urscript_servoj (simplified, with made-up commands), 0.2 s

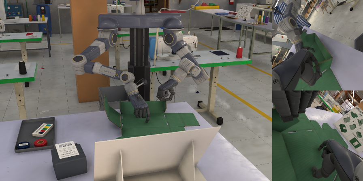R joints 29 68 -99 88 46 -49 38, 521 -11 13, 1 0 -100, 82 57 1, 41, tips 11 9 119, 15 87 121, 7 43 74, -10 40 66, -21 39 60. L joints 51 43 -66 101 70 -86 -60, 444 121 74, 21 0 -98, 0 100 0, 0, tips 19 -38 105, 19 -53 107, 7 -45 63, -10 -42 56, -22 -42 51. Torso joints 647. Base. Camera 1942 -94 732, -93 3 -36, 4 100 0
right: servoj([0.4999, 1.1938, -1.7331, 1.5342, 0.8026, -0.8533, 0.6591])
right: rq_move(147)
right: set_thumb([0.011, 0.009, 0.119])
right: set_index([0.015, 0.087, 0.121])
right: set_middle([0.007, 0.043, 0.074])
right: set_ring([-0.010, 0.040, 0.066])
right: set_little([-0.021, 0.039, 0.060])
left: servoj([0.8945, 0.7480, -1.1546, 1.7659, 1.2233, -1.4981, -1.0547])
left: rq_move(255)
left: set_thumb([0.019, -0.038, 0.105])
left: set_index([0.019, -0.053, 0.107])
left: set_middle([0.007, -0.045, 0.063])
left: set_ring([-0.010, -0.042, 0.056])
left: set_little([-0.022, -0.042, 0.051])
set_torso([0.647])
set_base([0.000, 0.000, 0.0000])

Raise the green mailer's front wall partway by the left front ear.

right: servoj([0.5041, 1.1735, -1.7510, 1.5169, 0.7951, -0.8289, 0.6487])
right: rq_move(148)
right: set_thumb([0.013, 0.007, 0.120])
right: set_index([0.016, 0.083, 0.122])
left: servoj([0.7924, 0.8143, -1.1074, 1.6043, 1.2697, -1.4857, -1.0712])
left: set_thumb([0.020, -0.053, 0.097])
left: set_index([0.022, -0.040, 0.098])
left: set_middle([0.007, -0.044, 0.063])
left: set_ring([-0.010, -0.043, 0.056])
left: set_little([-0.021, -0.042, 0.052])
set_torso([0.646])
set_base([0.000, 0.000, -0.0001])
